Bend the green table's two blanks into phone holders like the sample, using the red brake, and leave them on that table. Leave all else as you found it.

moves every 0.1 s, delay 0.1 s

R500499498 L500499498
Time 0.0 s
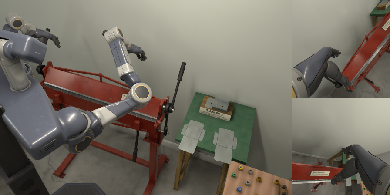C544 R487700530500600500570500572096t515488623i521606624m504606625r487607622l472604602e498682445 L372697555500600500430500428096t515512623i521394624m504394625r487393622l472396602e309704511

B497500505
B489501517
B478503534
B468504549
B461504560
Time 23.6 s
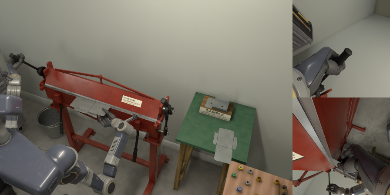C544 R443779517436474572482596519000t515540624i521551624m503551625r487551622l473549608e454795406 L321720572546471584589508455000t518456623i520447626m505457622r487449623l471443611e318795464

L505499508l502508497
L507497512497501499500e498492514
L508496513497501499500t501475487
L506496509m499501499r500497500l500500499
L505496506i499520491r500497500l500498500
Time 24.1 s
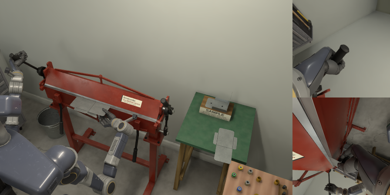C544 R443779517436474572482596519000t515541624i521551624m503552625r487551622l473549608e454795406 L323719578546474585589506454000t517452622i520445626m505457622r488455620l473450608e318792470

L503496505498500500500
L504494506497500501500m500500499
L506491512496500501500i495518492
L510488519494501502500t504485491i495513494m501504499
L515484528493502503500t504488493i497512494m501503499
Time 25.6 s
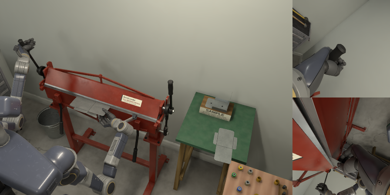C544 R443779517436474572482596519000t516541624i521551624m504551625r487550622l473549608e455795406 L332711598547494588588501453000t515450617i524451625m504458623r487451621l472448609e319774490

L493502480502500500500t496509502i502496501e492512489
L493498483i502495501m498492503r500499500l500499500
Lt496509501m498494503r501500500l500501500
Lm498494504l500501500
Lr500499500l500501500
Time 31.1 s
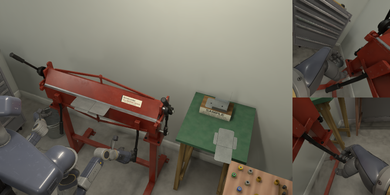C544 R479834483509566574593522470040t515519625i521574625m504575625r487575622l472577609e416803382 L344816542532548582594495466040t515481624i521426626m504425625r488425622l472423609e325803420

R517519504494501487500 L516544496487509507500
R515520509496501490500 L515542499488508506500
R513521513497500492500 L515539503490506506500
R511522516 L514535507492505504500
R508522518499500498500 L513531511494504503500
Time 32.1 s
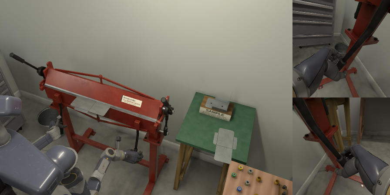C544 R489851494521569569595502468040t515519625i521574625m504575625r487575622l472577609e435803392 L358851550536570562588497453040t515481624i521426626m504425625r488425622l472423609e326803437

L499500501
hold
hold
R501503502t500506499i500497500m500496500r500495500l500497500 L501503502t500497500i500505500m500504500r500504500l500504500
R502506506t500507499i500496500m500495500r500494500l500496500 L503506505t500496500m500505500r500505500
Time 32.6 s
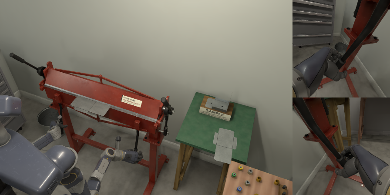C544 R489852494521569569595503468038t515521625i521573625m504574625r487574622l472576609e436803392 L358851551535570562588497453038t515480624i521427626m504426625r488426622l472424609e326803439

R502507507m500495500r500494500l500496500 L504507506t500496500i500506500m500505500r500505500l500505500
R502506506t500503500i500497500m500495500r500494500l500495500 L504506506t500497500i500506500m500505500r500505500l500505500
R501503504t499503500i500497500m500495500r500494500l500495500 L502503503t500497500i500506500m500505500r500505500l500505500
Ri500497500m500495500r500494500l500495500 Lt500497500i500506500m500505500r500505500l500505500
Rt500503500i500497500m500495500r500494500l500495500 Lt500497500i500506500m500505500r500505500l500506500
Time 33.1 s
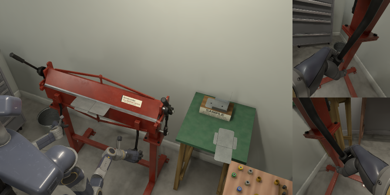C544 R490854497521569569595503468024t515528624i521568625m504565625r487563622l472568610e439802396 L360854553536570562588497453023t515475624i521437626m504435625r488434622l472433609e326803443

Rt500503500i500497500m500495500r500494500l500494500 Lt500497500i500506500m500505500r500505500l500506500
Rt500503500i500497500m500495500r500494500l500494500 L500500500t500496500i500506499m500505500r500505500l500504500
Rt500503500i500497500m500495500r500494500 Lt500496500i500506499m500505500r500505500l500500499
Rt500504500i500497500m500495500r500494500l501500499 Lt500496500i500505500m500505500r500505500
R499499499t500504500i500497500m500495500r500495499 L500499498t500496500i500504500m500505500r500505500
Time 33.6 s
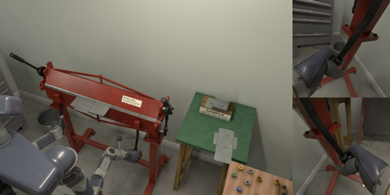C544 R490854497521569569595502468013t515532624i521563625m504557625r487554622l472563610e439802396 L360854553536570562588497453010t515469624i521446625m504443625r488442622l472435609e327803443

R498498496500501500500t500504500i500496500m500495500 L498498496501499500500t500496500i500504500m500505500r500505500
R497497492501503500500t500504500m500495499 L496497492501498500500t500496500m500505500r500505500
R494495485501504499500t500504500i500496500m500497499l500501500 L493495486501496501500t500496500i500500501l501500500
R491492478500506498500t500504500i500496500m500498500 L491493479501494502500t500496501i500501500r500501499
R488489471499508497500t500499500i500496500r501496498 L489489471502493503500t500496500
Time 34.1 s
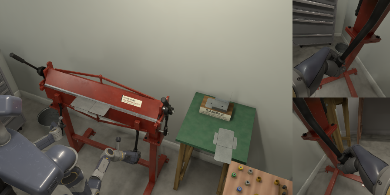C544 R489852492526568568593501463003t515536625i521557625m504551625r486559624l472565609e434803392 L357853549531569565591499458003t515465625i522443627m504449625r487443624l473435609e326803438

R487486467498509496500i500496500 L487485466502492504500t500493498i499511497m501502499r501507497
R486482464497509495500i500496500 L485481465502491505500t502480492i498518494m501506497r501510496
R486479464497509495500t500510497i499499499m500495497r501492497 L485479465502491506500t503468485i497524490m501511494r502511495
R486477466496508494500t502524492i499493497m500492496 L486476466502492508500t504465483i497525489m501511493r502511496l500501500
R488475467495507493500t504536485i499487494m501489494r501492497l500499500 L485472467502493509500t504466484m501510494r501509496
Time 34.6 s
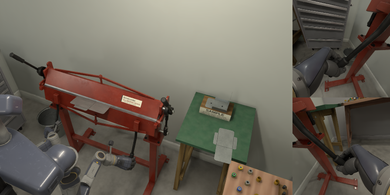C544 R483845475542569559586490451009t515531625i521555625m504554627r487559624l473565609e419803383 L349846533514569571595509471003t516466625i524446627m504449625r487443623l473435609e324804425

R489471467494507493500t505539482i499485493m501487493r501491496 L485468468502493510500
R491468468493507492500t505537483 L485465469502493511500i496521491m500508496
R493465469492507491500t505536484i499485493m501489494r501493497l500499500 L485463472501494512500
R494463470492506491500r502493497 L485461474501495513500
R495460472491505491500t505535484e484495491 L485459475501496513500
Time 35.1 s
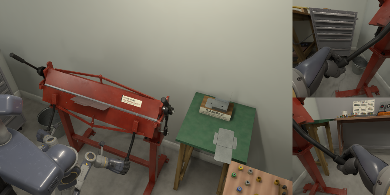C544 R477833461556570544579472446002t514534625i521553624m505548625r487553622l472563609e409801376 L342833519494571571594528480002t513467624i520446626m505454623r487449621l473436609e322802416

R496458473490504490500 L485457477500496514500
R497456474489504490500 L486456480499497515500
R499454476488503490500 L487455482499498515500
R500452478488502490500 L487453484499498516500
R501451479487502490500 L488452486498498516500
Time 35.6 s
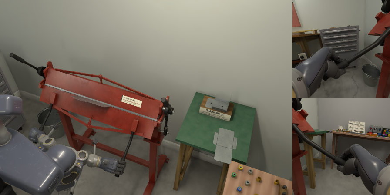C544 R473816450567570526572449453004t512530625i521552624m505546624r488549620l472563609e404799372 L336816508473570566584551481006t511473625i520449625m505455623r488451620l473436609e319801411

R502450481486502490500 L489451489498499516500
R503449484486501490500 L489451491497500517500
R504448486486501491500e501501501 L490450493496500517500
R505447488485500491500 L490449495496500517500
R507447490484500491500 L491449498496500517500
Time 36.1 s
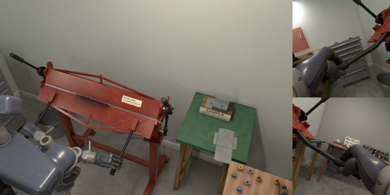C544 R471796443576565506564428472007t512525625i521550623m505544622r489549620l472563609e404799370 L332796502453565560564572473008t512478625i520452625m505457622r488451620l473436609e318801412

R508447492484500491500 L492449500495501518500t507454483m500501499l500501500
R509448495484499492500i499491496m500499499l500499500 L493450503494501518500
R510449497483499492500 L493451505494501517500
R511453499484499492500 L493454507495501516500
R512457500486499493500l500499500 L494458509495501515500
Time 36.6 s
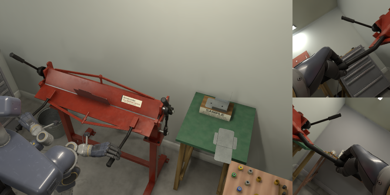C544 R472775441583554489555416500004t514525625i520546621m505542621r489549620l472562609e411801375 L331774502435554553538584461005t514477625i520455623m505458621r488451620l472437609e320802418

R510462500488499494500 L495463508495501513500t505455484l500501500
R508465501489499495500 L495468508496502511500
R506470501491499496500l500499500 L497473506497502509500
R506475501494499497500 L499477504498501507500t504463485l501501500
R505481500497499498500 L499482503499500504500
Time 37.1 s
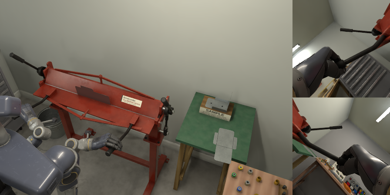C544 R475763443588544481547414519000t515533624i520543620m505543621r489549620l472561609e417803379 L330762505426544551519586453000t515468624i520456623m505458621r488451620l472438609e321803423

R504485500499500499500l501499500 L499486503499500502500
R504488499500501500500t504535485 L499489502
hold
hold
R502494498503501501500t503527490i500498499 L499495500501499497500t503473490i500508496
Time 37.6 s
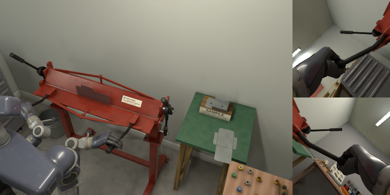C544 R475761443588543480546414522000t515534624i520544620m505543621r489549620l473560609e418803380 L330761505425543551516586452000t515467624i520456623m505458621r488451620l473438609e322803424

R502498497505501502500t501509498i500499500 L498499499502499495500t501491498i500503499
R501505495509501503500t500499500i500501500m500501500r500501500l500501500 L498506497503498492500t500501500i500499500m500499500r500499500l500499500
R500513494513502504500t500498500i500502500m500502500r500503500l500503500 L498514495505498489500t500502500i501498500m500498500r500497500l500497500
R498521493516503505500t500503499i500504501m500504501r500504500l500503500e487497493 L498521494507498485500t500498499i500495500m500496500r500496500l500496500
R496525493518503506500i500503500m500503500l500501500 L499526493508497482500t501493498l500498500
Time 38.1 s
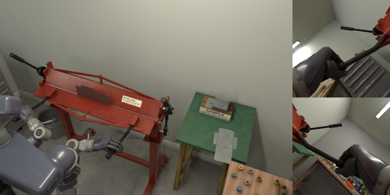C544 R475770442586550486551414506013t514517626i520546621m505545621r489552620l473562609e412801376 L330770504431550553530586459013t515483625i519454623m505455621r488449619l472435609e320802419

R497528494519503507500t501514498l500499500 L499528495508497481500t501488498r500498500l500502500
R499528496520503507500t500520497 L499529496508497481500t501483498l500504500
R500527497520502506500t500525496 L499529498508497481500t501478497
R500527498519502506500t500527495 L500528499508498482500t501475497e502499493
R501527500518502507500t500530495 L500528501507498482500t501474496e503499493
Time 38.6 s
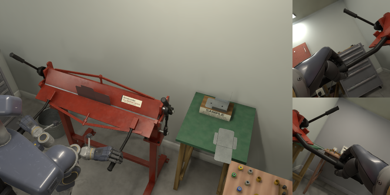C544 R473790442579561503560423477017t515515625i520547620m505547621r489553620l473561609e405799371 L331790503447561559558577472018t516486625i519451623m505453621r488447619l472438609e319801413

R503527501518502507500t500532494 L500528502507498482500t500471495
R503526502518502507500t501532493 L501527503507498482500t501471494
R504526503517502507500t501521496i501511505m499507504r499505502l500499500e497500504 L501527505506499483500t501472494
R505525505516501508500t501516496i500507503m499505503r499499502l500492500 L502526507506499483500t500474494
R505525507515500508500t500511499i501509503m499512503r499507501l499499501 L503525508505499483500t500475493
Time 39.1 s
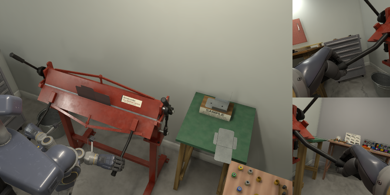C544 R474809447571567520568441456015t515524625i521555624m504551624r488556622l473559609e404799371 L335809507466567566579559481007t516475624i519451623m505453621r488447619l472438609e320801411

R506525509515500507500t500514499r500505500l500504500 L503524510505500484500
R506526510514500508500t500517498 L503524511504501485500t500475493i500501500
R507526512513499508500t500520497 L504523512503501485500
R508525514513498508500t500522496 L504522513503501485500t500474492i501503499
R509524515512498508500t500523495 L505522515502502486500t500475492i501504499
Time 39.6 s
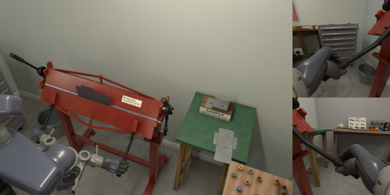C544 R476826457561569539576463446019t516526626i521560625m504560625r488560622l472563609e407800375 L340826516486569571591537482008t516473624i520449624m505451622r488447619l472438609e321802415

R509523516510498508500t499522494 L506521516501503487500i500505498m500503498
R510522517509497507500t499521494 L507521517501503488500t500477492i500506498m500504498
R511521518509496507500t498520494 L507521518501504488500t499479492i500507497
R512520519508495508500t498518494 L508520519500505489500i500508497m500505498
R512520520507495508500 L509519520499505490500t498483493i499508496m500505497
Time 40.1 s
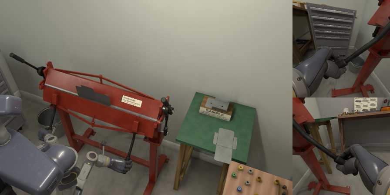C544 R480839470548569554583483448010t517535624i521560625m504560625r488560622l472563609e415803380 L346839528506568573596516476001t517466623i521449624m505452622r488446620l472438609e323803421

R513519522506495507500t497515494 L510518521498506491500t498485494i499509496
R513518523505494506500t497513495 L511518521498507492500t497487495
R513516524504493506500 L511517522498507494500t497489496i500509496m500504497r500503499
R512515524503493506500t497509497l500498500 L512515522498507494500t497491497
R511512522502494505500 L511512520498507495500t497493498i500509497r500504499
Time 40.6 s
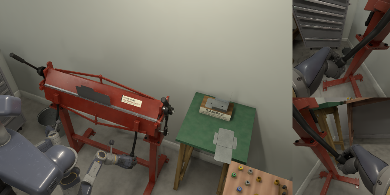C544 R485849485533568565590497457005t515540623i521560625m504560625r488561622l473565609e428804388 L353849542524568569593503465000t515463621i520451623m505453621r487444621l472438609e325804432

R510510520502494504500t498506498l500497500 L511510518498507497500t498496499i500509497
R509508518501495503500t499504499 L510508515498506498500t498497499r501505498l501501500
R508506515500495503500t499502499 L509506513498505498500t499499500r501506497
R506505512500496503500t499501500l500496499e516497509 L508505510498504499500t499501500i499508496
R505503509500497502500t500500501r500498499 L507504507498504500500t499502501m500501500r501507497l500501499
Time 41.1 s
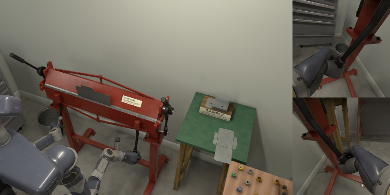C544 R489854495523569568594502466005t513540622i521560625m504560625r488562622l473564609e437802394 L358853552534569564589498455000t514465622i520453623m505454620r487444621l473438609e326803440

R503502506500498501500t500499500 L506502503t499503501i499506497m500499501r501507497
R501500505t501499500r500499500 L504500502t501503501r500505497
Rt501498500r500501500 L503499501500501500500t502501501i500503498r500503498
Rt501496501 Lt502499501i500501499l500502500
Rt501496501r500501500 Lm500499500r500500499l500502500
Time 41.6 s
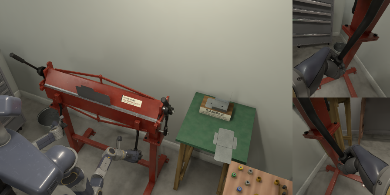C544 R490854497522569569595503468008t514537623i521560625m504560625r488561621l472563609e439802396 L359854553536570562588498453000t514469624i519457621m505454621r488450618l472437609e327803442

Rt501497501 Li500499500r500499500
Rt501494501i500505500m500504500r500504500l500502500 Lt501501500i500495501m500496501r500496501l501500500
R499498499t500486500i500513500m500513500r500513500l500508500 L501498498t501509500i500481503m500485502r499485502l500494500
R499497498t500486500i500513500m500513500r500513500l501510500 L500498497t500513500i501475504m499480503r499481502l501487500
R500497497500500500500l501512500 L499497498i501479503r501487502l501487500
